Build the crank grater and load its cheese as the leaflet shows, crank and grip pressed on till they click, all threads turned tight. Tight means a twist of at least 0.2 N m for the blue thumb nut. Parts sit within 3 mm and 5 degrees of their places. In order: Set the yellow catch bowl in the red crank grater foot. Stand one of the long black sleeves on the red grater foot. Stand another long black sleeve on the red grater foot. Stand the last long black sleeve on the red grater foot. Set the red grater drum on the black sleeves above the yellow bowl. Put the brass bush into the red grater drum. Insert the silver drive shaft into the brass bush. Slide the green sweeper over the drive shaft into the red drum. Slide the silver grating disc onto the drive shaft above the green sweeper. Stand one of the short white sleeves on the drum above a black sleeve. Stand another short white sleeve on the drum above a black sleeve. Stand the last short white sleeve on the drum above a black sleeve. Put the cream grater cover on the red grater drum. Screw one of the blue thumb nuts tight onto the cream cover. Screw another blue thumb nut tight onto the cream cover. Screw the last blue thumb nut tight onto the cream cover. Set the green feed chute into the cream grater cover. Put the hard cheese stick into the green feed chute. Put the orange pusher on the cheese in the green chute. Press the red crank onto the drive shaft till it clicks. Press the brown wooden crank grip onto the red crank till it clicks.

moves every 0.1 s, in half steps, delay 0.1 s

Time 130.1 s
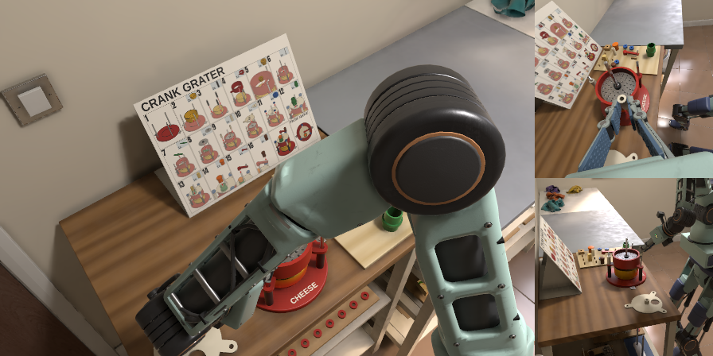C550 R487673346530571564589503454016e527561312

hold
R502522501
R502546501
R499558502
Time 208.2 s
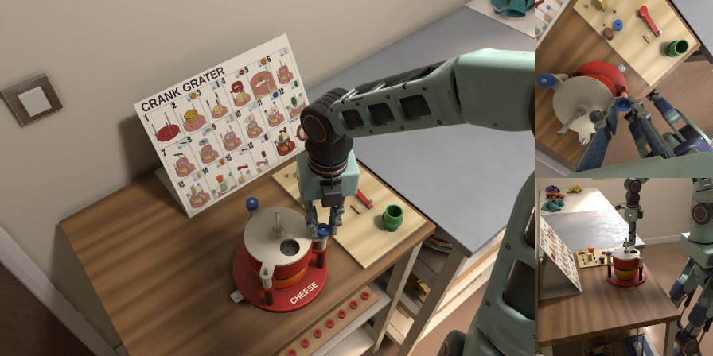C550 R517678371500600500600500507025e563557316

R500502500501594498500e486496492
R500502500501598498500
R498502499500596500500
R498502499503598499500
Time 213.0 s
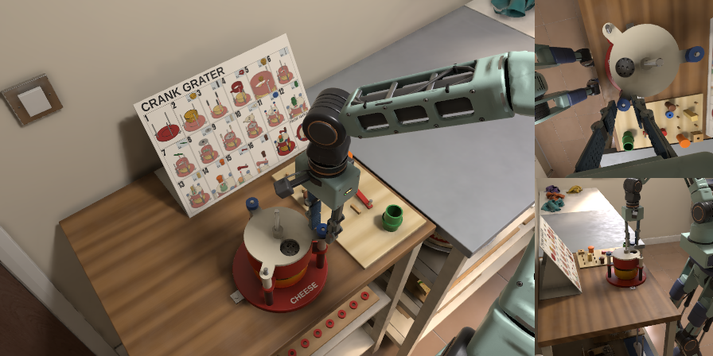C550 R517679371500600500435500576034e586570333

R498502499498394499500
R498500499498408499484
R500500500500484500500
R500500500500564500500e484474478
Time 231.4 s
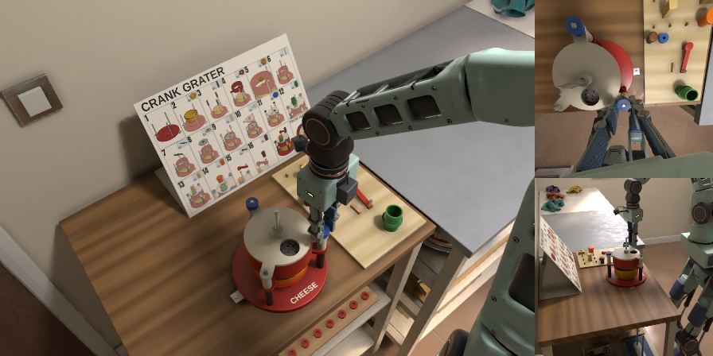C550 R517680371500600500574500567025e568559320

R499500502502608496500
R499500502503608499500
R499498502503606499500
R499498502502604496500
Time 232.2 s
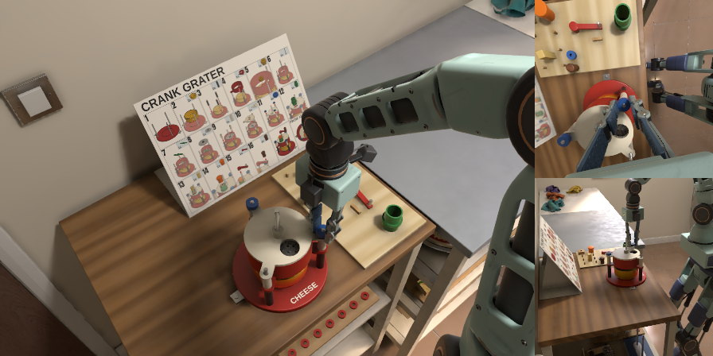C550 R517680371500600500563500422025e558557314

R499498502501606498500
R499498502501606498500
R499498502501608498500
R499498502501600498500
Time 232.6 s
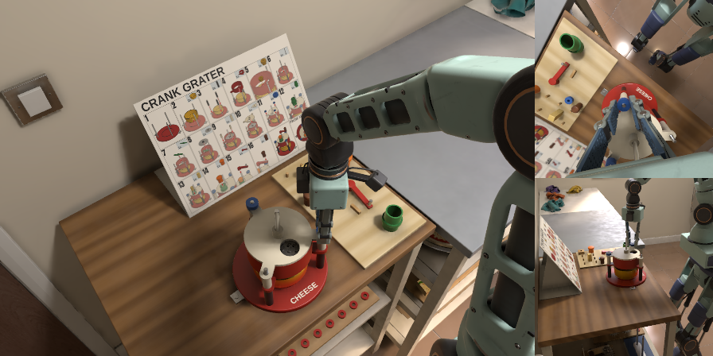C550 R517680371500600500489500401025e555556312

R499498502501562498500
R499498502501522498500
hold
hold
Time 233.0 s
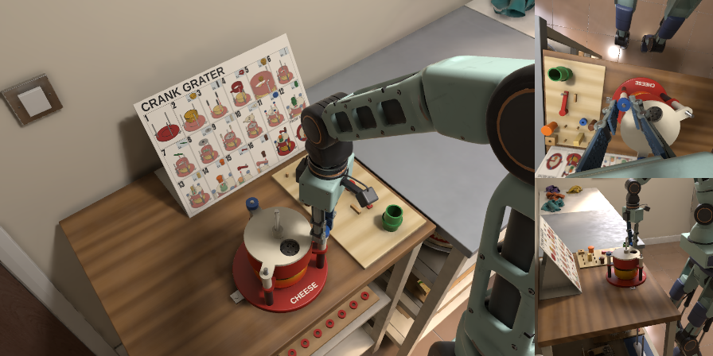C550 R517680371501600500452500412025e553556312

R499498502500452500510e511500505
R499498502500406500507
R500498500500388500500
R501500498499388502500
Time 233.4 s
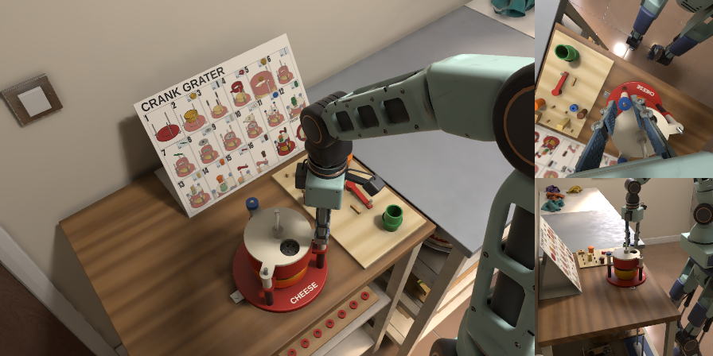C550 R517680371501600501493501400033e555556312

R503502499497390501500
R502502501498390499500e515504511
R500500500500392500500
R500500500499390502500
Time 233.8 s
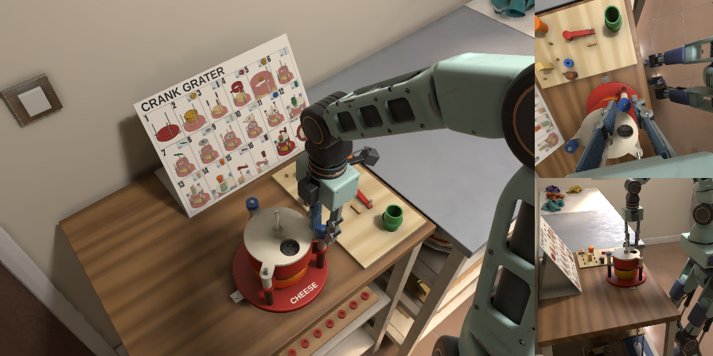C550 R517680371501600500568500427033e557556314

R498500499499390502500e519502512
R500500500500390500500
R501500498498390499500
R500500500498390499500e524508515
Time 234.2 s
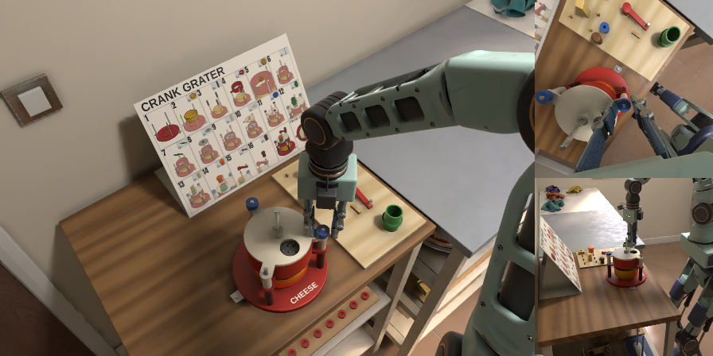C550 R517680371501600501600499501033e561557315

R499502502499394502500
R502500501499394502500
R501500498498390499500e534512521
R500500500498390499500
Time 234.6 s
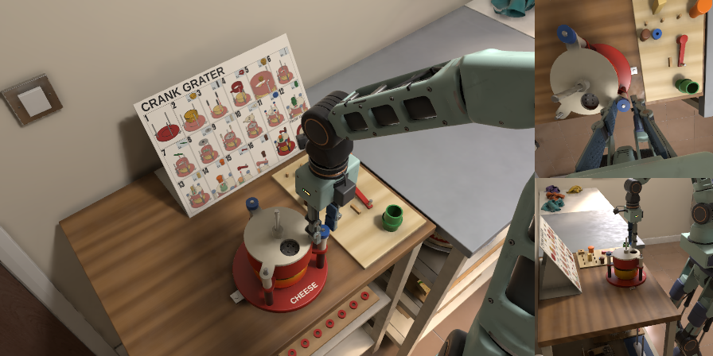C550 R517680371500600500568499573033e566559318

R500502500499392502500e544518530
R500500500499392502500
R501500498500390500500
R500500500498390499500e549534537
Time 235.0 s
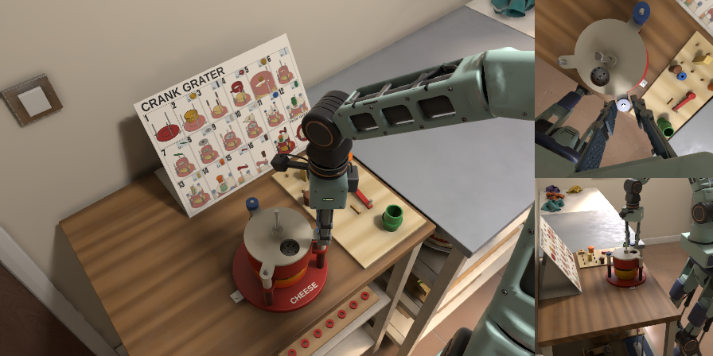C550 R517680371500600500493500600033e575562325

R500502500498392499500
R499502502499404502485
R500500500500476500500
R501500498500556500500
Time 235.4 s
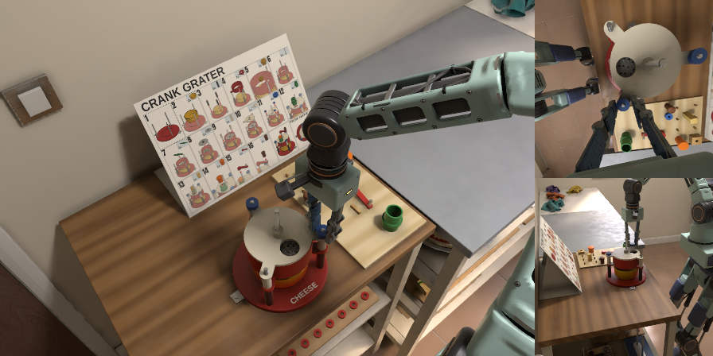C550 R517680371500600500430500572028e585570332

R498500499501594498500e459468469
R498500499501600498500
R498500499503598499500
R497500501503600499500
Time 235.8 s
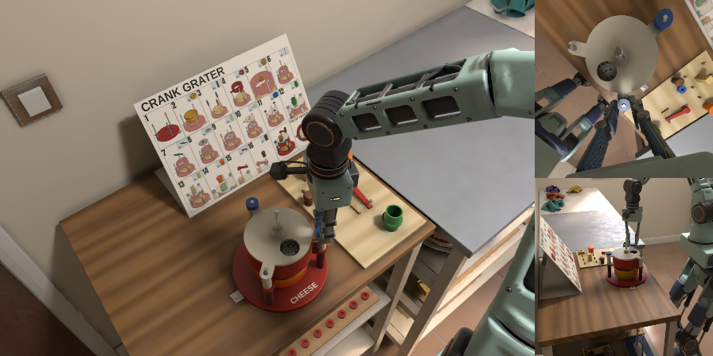C550 R518680371501600500490500599025e578564327

R497498501503600499500e460480472
R497498501503598499500
R499498502503598499500
R499498502503600499500
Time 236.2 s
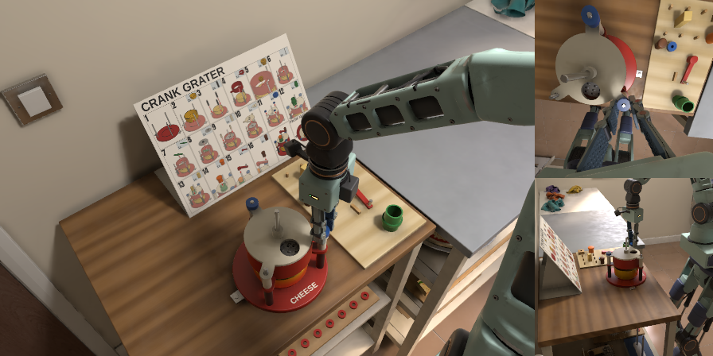C550 R518680371500600500559500580024e569560321

R498498504503600499500
R498498504503600499500e477492488
R498498504501598498504
R498498504501598498500
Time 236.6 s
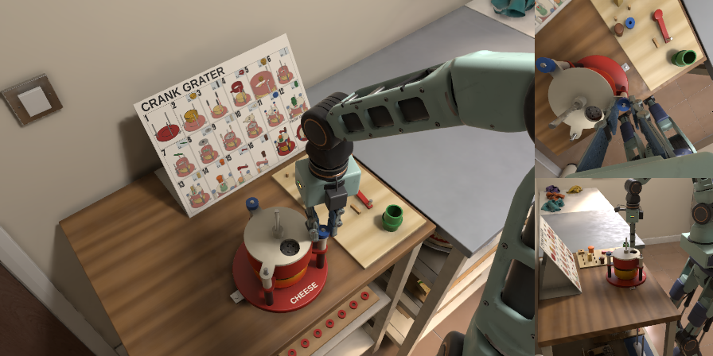C550 R517680370500600500596500528024e563558317

R498498504503582499500
R500498504503564499500
R500498504501558498500
R500498504501556498500
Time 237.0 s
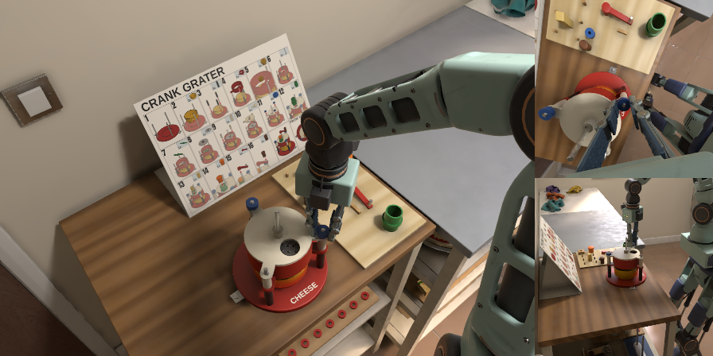C550 R517680370500600500593500462024e559557315

R501498503501556498500
R501498503501554498500
R500500500500496500500
hold
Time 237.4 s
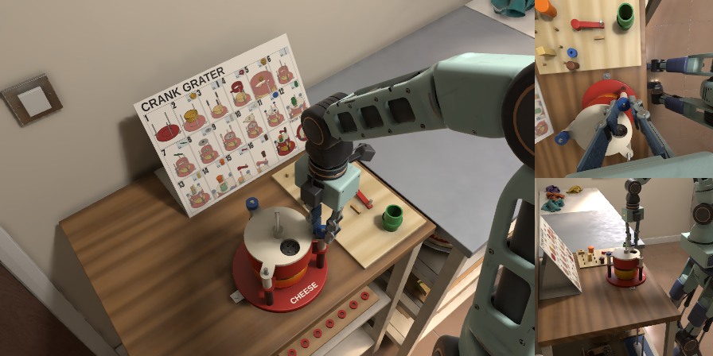C550 R517680370500600500573500432024e557556314

hold
hold
hold
R500500500500506500500
R500500500500516500500
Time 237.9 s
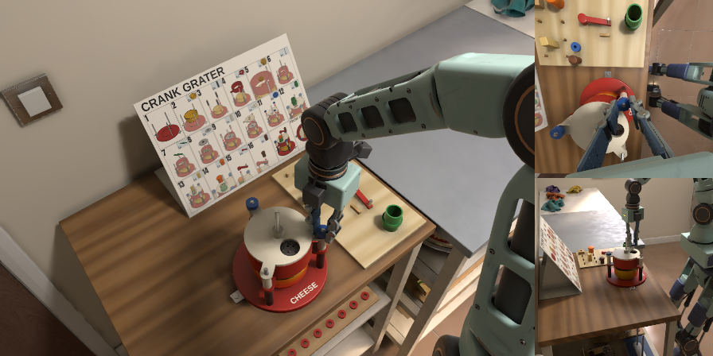C550 R517680370500600500580500440024e557556314

R500500500500524500500
R500500500500524500500
R500500500500516500500
hold
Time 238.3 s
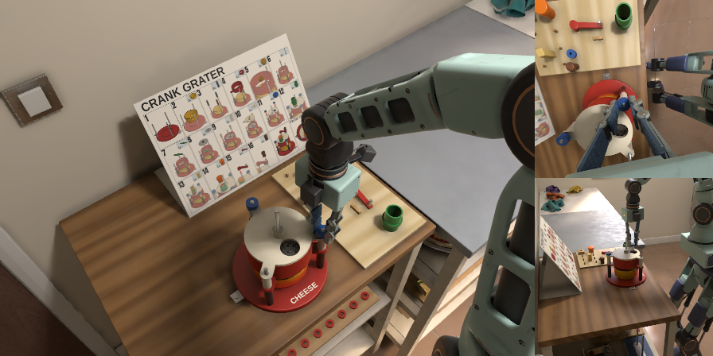C550 R517680370500600500571500430024e557556313

hold
R500500500500502500512
hold
hold
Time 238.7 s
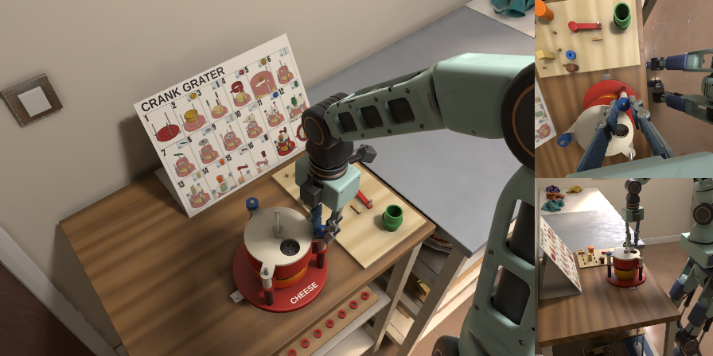C550 R517680370500600500570500429028e557556313

hold
R500500500500496500500
R500500500500464500500
R500500500500432500500
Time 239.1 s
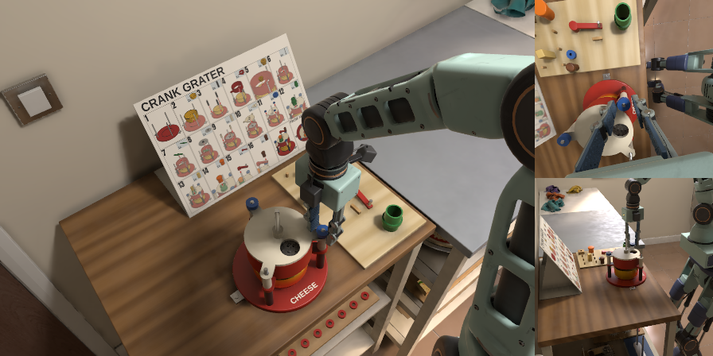C550 R517680370500600500571500429036e557556313

R502502501500418500500e515504511
R502502501500420500500
R500502500498450499500
R498500499498480499500
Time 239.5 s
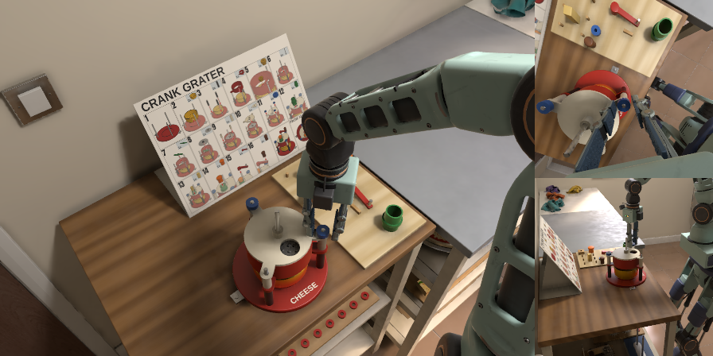C550 R517680371500600500598500481036e559557315

hold
R501502498
R502496501
R500470509500502500500
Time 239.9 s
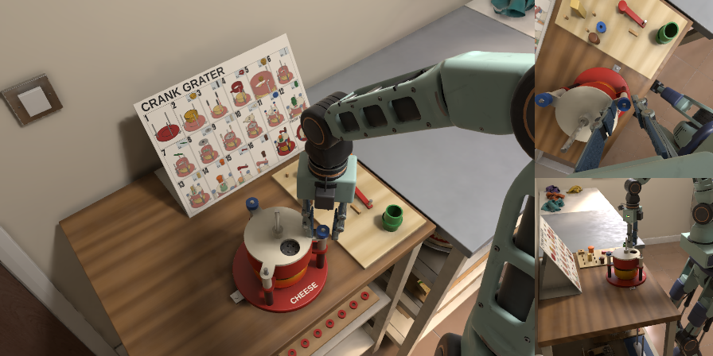C550 R517680371500600500599500485036e559557315

R500450524
R504474552500508500500
R508516578500514500500
R508544591500514500500
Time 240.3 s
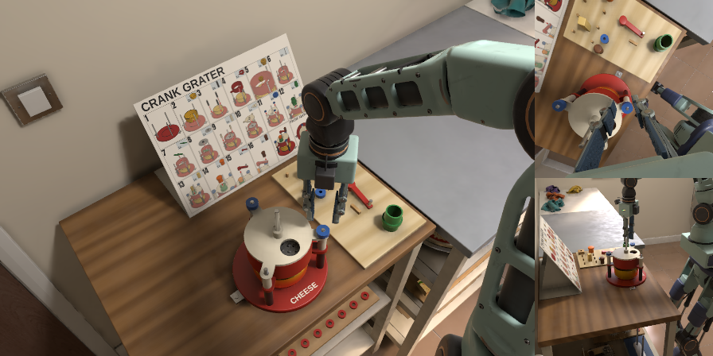C550 R518674378500600500598500481036e560557315

R507552588502512501500
R506554586502512501500
R508556586502514501500e508554582
R508556586502514501500e504556576
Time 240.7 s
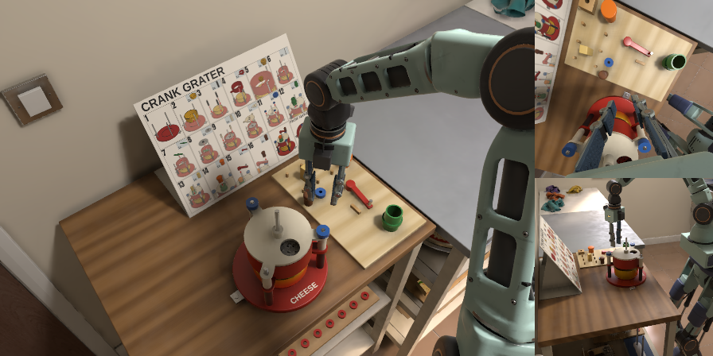C550 R520685397500600499596500472036e562566335

R508558586504512500500e498556571
R505558579504512500500
R503556563504510502500
R504548541
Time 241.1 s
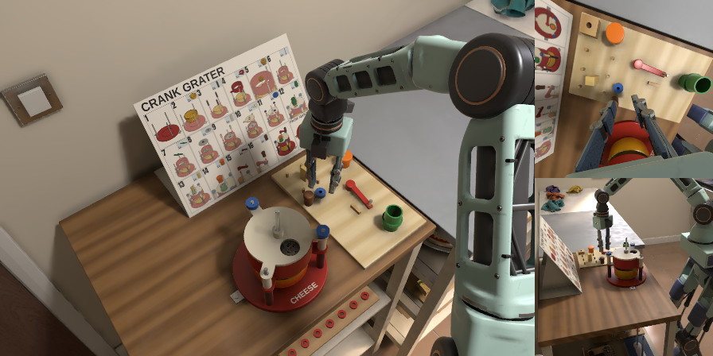C550 R521697415500600500593500463036e562579351

R501536522503502499500
R499522508
R499514502
hold
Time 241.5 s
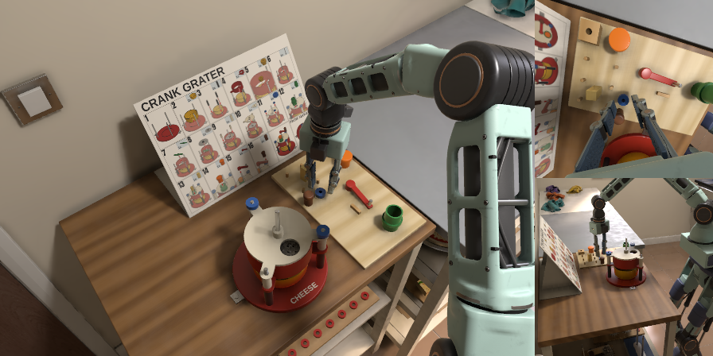C550 R522704419500600501592500461036e561585357

hold
hold
R498514499
R498526499
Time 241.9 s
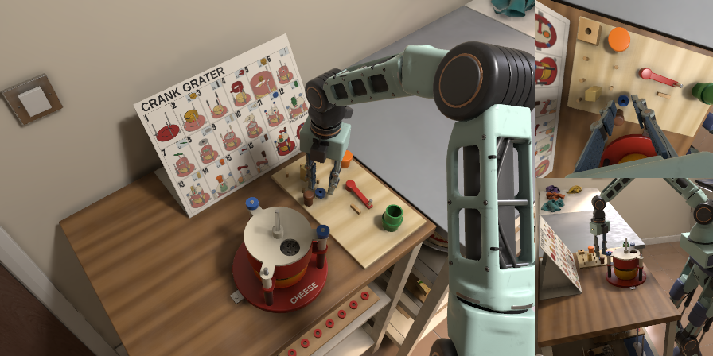C550 R522705419500600501592501461036e561585357

R498526499
R499518502
R500512500
R500508500
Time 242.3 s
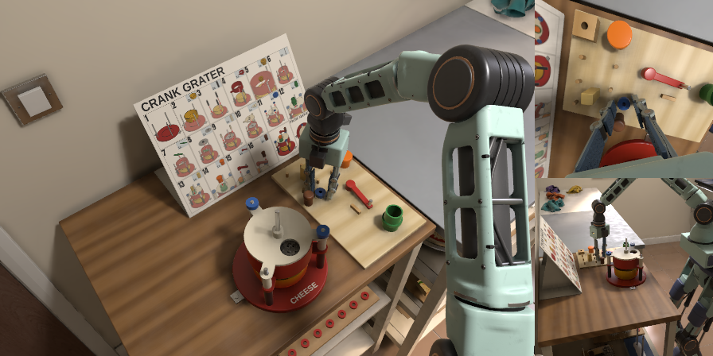C550 R521710419500600501592500461036e560588359

R500504500
hold
hold
R500500500499500502484
hold
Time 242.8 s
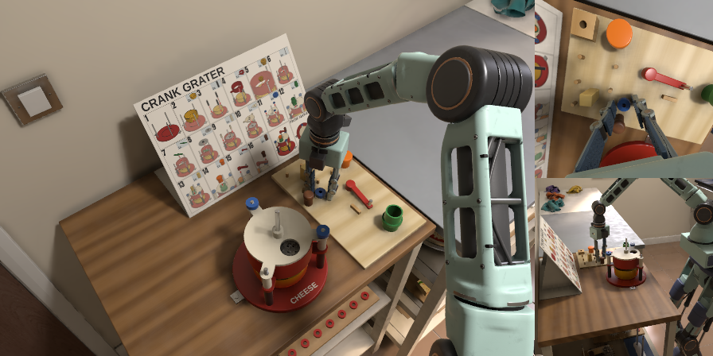C550 R521711419500600501592500461036e560588359

hold
hold
hold
R500500500502500501494
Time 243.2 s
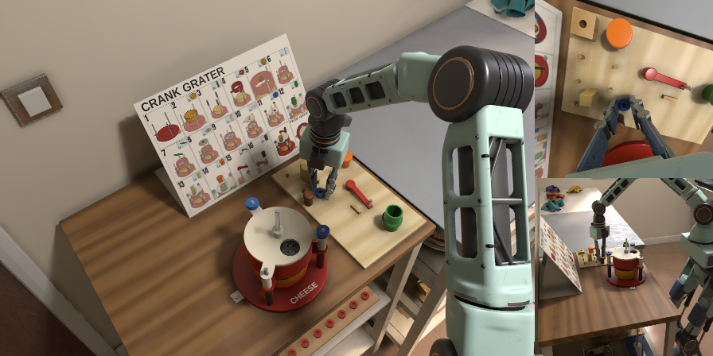C550 R521711419499600501592501461025e560588359

hold
hold
hold
R500464500
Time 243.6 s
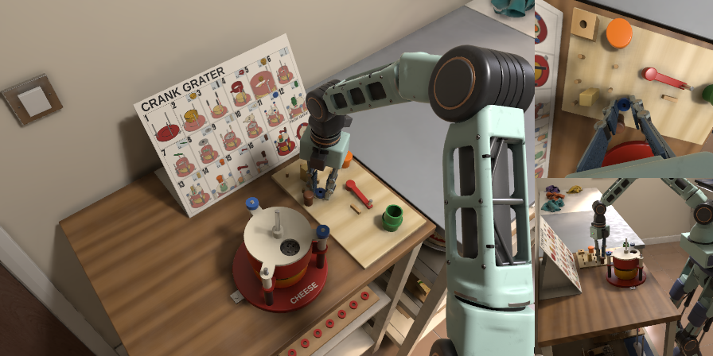C550 R521711419499600501592502461025e560588359

R500428500e509470474
R500404500e512462468
R500402500e508464466
R500396500e504464465
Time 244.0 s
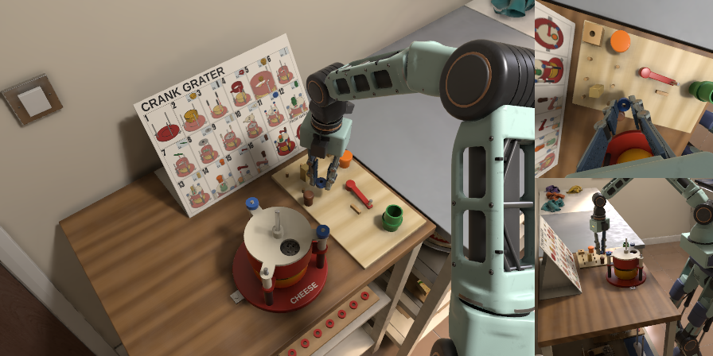C550 R521698419499600502592502461025e562582354

R499396497e502466466
R497398492e498466464
R492404483498498499500e496468463
R480422461498486499500
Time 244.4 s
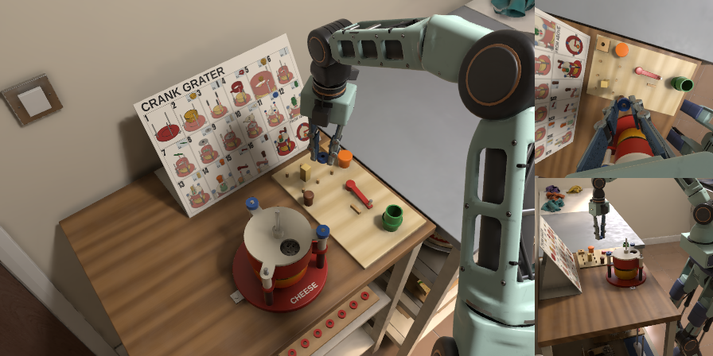C550 R521676418499600502592502461025e563574346

R471444437498474499500
R465466419500468500500
R460478411500466500500
R457484407498468499500
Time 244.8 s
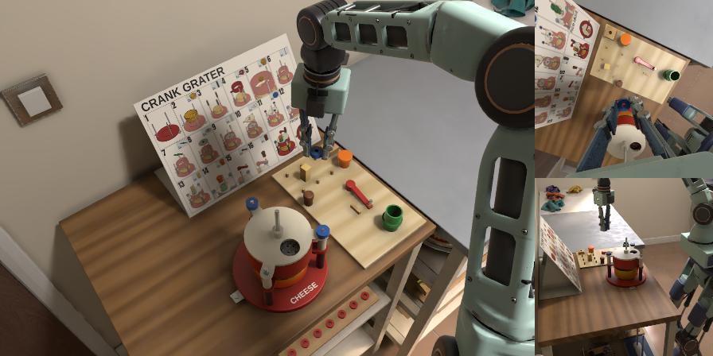C550 R515662406499600502597501477025e561566334

R457484407498468499500
R457482407498468499500e492474442
R457482407497468501500
R457482407497466501500
